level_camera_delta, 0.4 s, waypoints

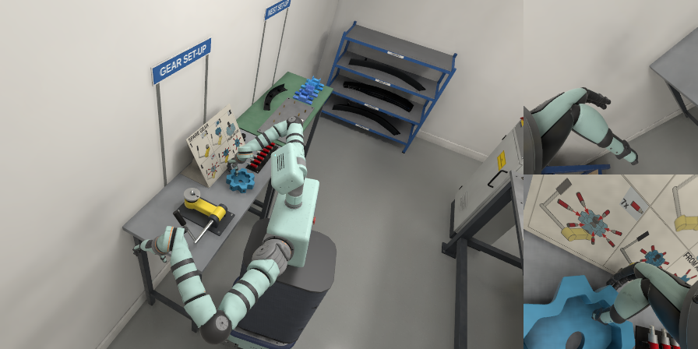R 35 1273 1298, 14 98 -15, -64 20 74, 45, tips 13 10 105, 18 68 105, 3 68 105. L -233 1056 607, 0 100 0, 97 0 -25, 81, tips 13 10 103, 18 -89 104, 3 -89 105. Base. Camera 1301, 11 69 71, 99 -15 0

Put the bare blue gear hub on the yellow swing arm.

R500500500500500500487t500507500i500492500m500493500 L500500500 B500500500
